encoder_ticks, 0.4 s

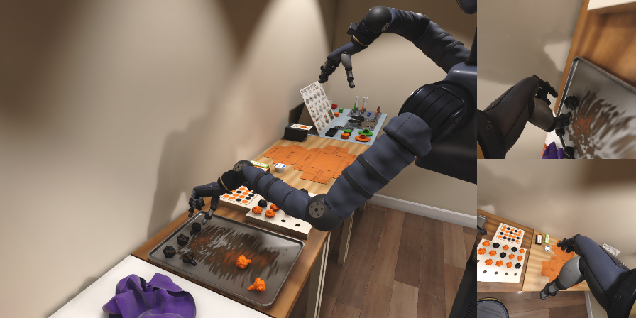R joints 120 15 -84 108 85 -96 93, 440 35 476, 0 0 -100, 100 0 0, 96, tips 15 -12 123, 21 106 124, 4 106 125, -13 107 122, -28 104 102. L joints 24 29 -13 74 -13 -63 8, 602 506 62, -10 63 -77, -99 -16 0, 30, tips 15 -16 124, 15 -78 125, 6 -44 74, -10 -40 66, -21 -39 59. Torso joints 839. Base. Camera -187 1017 673, 69 -60 -40, -66 -75 1
3416,2216,1091,3278,3015,957,3103,96,15,-12,123,21,106,124,4,106,125,-13,107,122,-28,104,102,2319,2380,1902,2886,1906,1327,2142,30,15,-16,124,15,-78,125,6,-44,74,-10,-40,66,-21,-39,59,839,0,0,2048

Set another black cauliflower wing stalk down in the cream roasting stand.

3416,2216,1091,3277,3015,957,3103,96,15,-12,123,21,106,124,4,106,125,-13,107,122,-28,104,102,2320,2378,1901,2874,1903,1338,2145,30,15,-16,124,15,-78,125,6,-44,74,-10,-41,65,-21,-39,59,839,0,0,2048
